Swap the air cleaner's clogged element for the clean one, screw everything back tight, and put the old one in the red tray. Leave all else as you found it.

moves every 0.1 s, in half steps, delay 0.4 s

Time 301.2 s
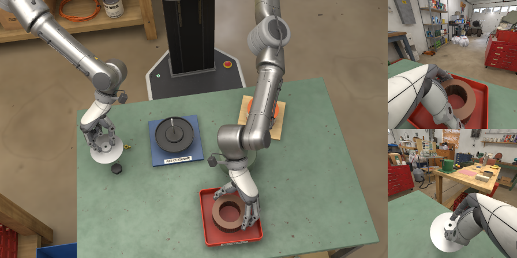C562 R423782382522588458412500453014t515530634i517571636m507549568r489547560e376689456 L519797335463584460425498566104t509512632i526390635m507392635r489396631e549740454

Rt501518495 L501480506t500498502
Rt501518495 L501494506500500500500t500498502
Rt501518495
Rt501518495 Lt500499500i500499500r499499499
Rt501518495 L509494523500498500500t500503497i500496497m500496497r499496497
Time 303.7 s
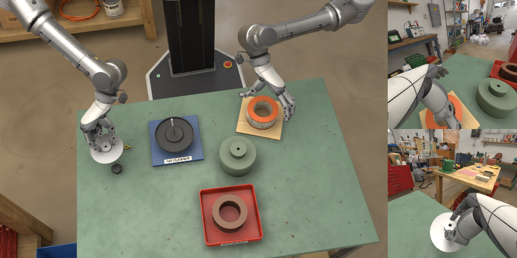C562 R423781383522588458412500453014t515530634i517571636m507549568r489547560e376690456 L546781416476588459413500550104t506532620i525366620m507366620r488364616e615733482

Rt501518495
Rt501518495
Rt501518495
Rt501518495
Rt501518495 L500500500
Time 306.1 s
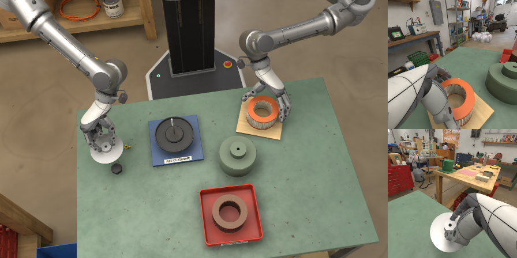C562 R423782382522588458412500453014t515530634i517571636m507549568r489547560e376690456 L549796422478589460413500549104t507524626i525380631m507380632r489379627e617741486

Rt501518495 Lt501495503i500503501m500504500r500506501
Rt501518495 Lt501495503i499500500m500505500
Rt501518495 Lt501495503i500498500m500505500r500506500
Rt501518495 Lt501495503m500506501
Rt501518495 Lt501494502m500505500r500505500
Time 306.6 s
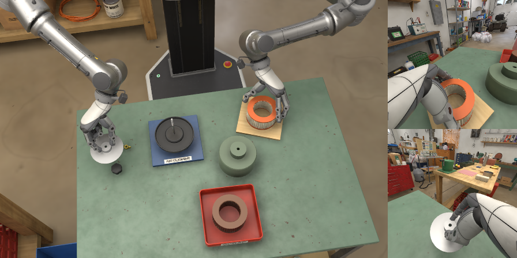C562 R423782382522588458412500453014t515530634i517571636m507549568r489547560e376690456 L549796422478589460413500549104t508518629i525387635m507389635r489387631e617741485

Rt501518495 Lt500491502i500504501m500502500r500502500
Rt501518495 Lt500491502i500505501
Rt501518495 Lt500492502m500502500
Rt501518495 Lt500493502i499504501
Rt501518495 Lt500493502
Rt501518495 Lt500492502i499503501
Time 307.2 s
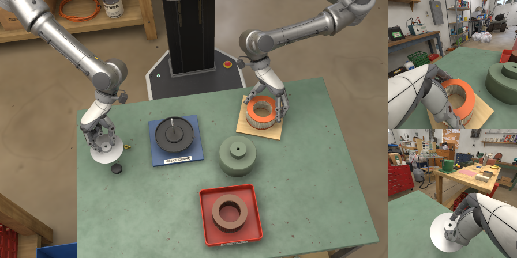C562 R423781382522588458412500453014t515530634i517571636m507549568r489547560e376690456 L549796422478589460413500549104t509511632i525388635m507394635r489396631e617741486

Rt501518495
Rt501518495
Rt501518495 Lt500492502m500503500
Rt501518495 Lt500492502i499504501
Rt501518495 Lt499491502i499505501m500504500
Rt501518495 Lt499489502
Rt501518495 L500496502t499489503i499506502
Rt501518495 L500486502t499488503
Rt501518495 L498472502t499488502
Rt501518495 L494454499t499487502m500504500
Rt501518495 L481442496500504500500t499487502i500507501m500509500
Rt501518495 L455436489500508500500t499485503i500508501m500510500r500503500
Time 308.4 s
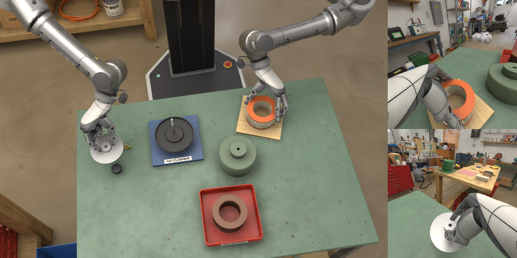C562 R423782382522588458412500453014t515530634i517571636m507549568r489547560e376690456 L549796422478589460413501549103t509511633i525390636m507395635r489396631e617741485

Rt501518495 L431436481500512500500t499484503i500508501m500511500
Rt501518495 L418440476500514500500t499480504m500509500
Rt501518495 L413442475500516500500t499478504m500508500
Rt501518495 L414444476500516502500t499476504i500506501
Rt501518495 L414444478500516502500t499475504i500507501m500509500
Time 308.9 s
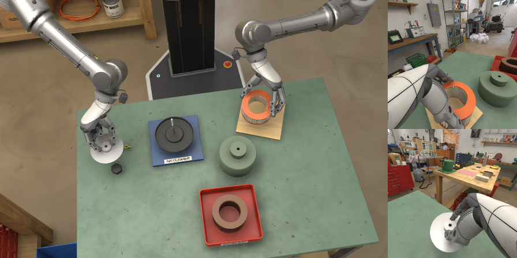C562 R423781383522588458411500453014t515530634i517571636m507549568r489547560e376690456 L542783420476589461415500552099t509510633i525394637m506396635r489398631e614735482

Rt501518495 L414446476500516500500t499474504i499508501e434484458
Rt501518495 L414446476498516500500t499473504m500510500e435484462
Rt501518495 L413450475498516502500t499472504i499509501
Rt501518495 L411452475498516502500t499471504i499510502m500511500
Rt501518495 L409454475498516500500t499469504i499511502
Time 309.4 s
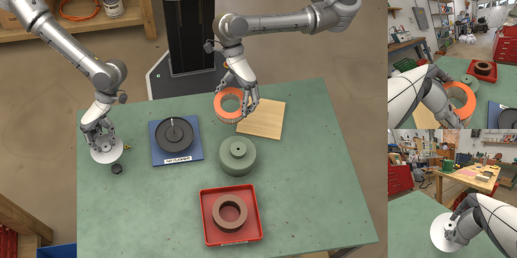C562 R423782382522588458411500453014t515530634i517571636m507549568r489547560e376690456 L519768413471589465423500564099t509510633i525394637m507396635r489399631e599727468

Rt501518495 L409460475498518500500t499468504m500512500
Rt501518495 L407472474498518502500t499467504i499512502
Rt501518495 L411496475498516502500t499467504
Rt501518495 L431538481498512500500t499468504e444532487
Rt501518495 L454576487498510500500t499468503
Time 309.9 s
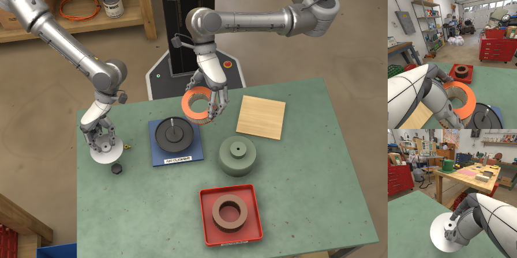C562 R423782382522588459411500453014t515530634i517571636m507549568r489547560e376689456 L495756405466589470433500574098t509509633i525394637m507396636r489399631e580721459

Rt501518495 L476596495t498468503m500513499
Rt501518495 L492594500t498468503
Rt501518495 L501578504498500502500t498468503
Rt501518495 L503554504t498468504
Rt501518495 L503526504t498468504
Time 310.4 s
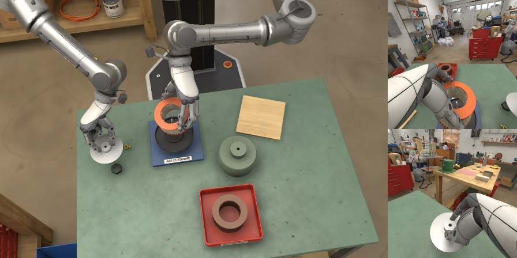C562 R423782382522588458412500453014t515530634i517571636m507549568r489547560e376690456 L476765400463589474443500582098t509509633i525394637m507395636r489399631e565724454

Rt501518495 Lt498468504
Rt501518495 Lt498468504
Rt501518495 Lt498468504
Rt501518495 Lt498468504
Rt501517495 Lt498468504
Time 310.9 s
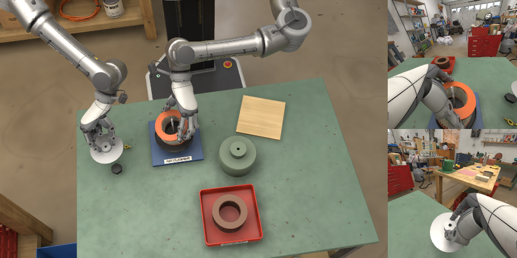C562 R423782382522588458412500453014t515530634i517571636m507549568r489547560e376690456 L475780399462589474443500582098t509509633i525394637m507396636r489399631e564733455

Rt501517495 Lt498468504
Rt501518495 Lt498468504m501513500
Rt501518495 Lt498468504
Rt501518495 Lt498468504i499511502
Rt501518495 Lt498468503
Rt501518495 Lt498468503
Rt501518495 L505498503495500505500t498468503
Rt501518495 L507498503488500511500t498468503
Rt501518495 L509500502482500514500t498468503e526528509
Rt501518495 L509502502481500516500t498468503
Rt501518495 L507506503484500513500t498468503
Rt501518495 L503510504489500508500t498468503
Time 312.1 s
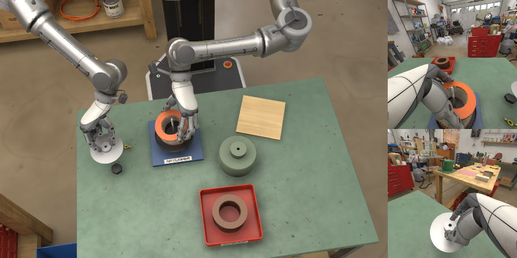C562 R423782382522588459412500453014t515530634i517571636m507549568r489547560e376690456 L475780399461588472443500582098t509509633i526394637m507395636r489399631e565734455

Rt501518495 L501512504t498468503
Rt501518495 L501516504498500502500t498468503
Rt501518495 L503518504t498468503
Rt501518495 L503518504t498468503
Rt501518495 L502512502t498468503i498510501
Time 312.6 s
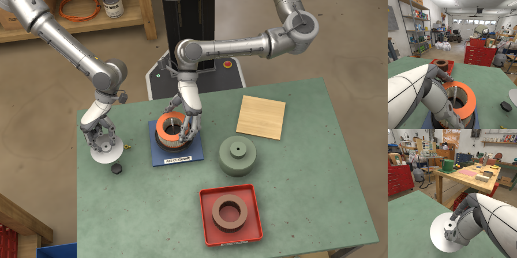C562 R423781382522588458412500453014t515530634i517571636m507549568r489547560e376690456 L476781399452579461442505582098t509509633i526394637m507395636r489399631e570740457

Rt501518495 Lt498468503
Rt501518495 Lt498468503
Rt501518495 L502506498t498468503
Rt501518495 Lt498471504i498509502m499511500
Rt501518495 Lt499487503i499504501m500505500
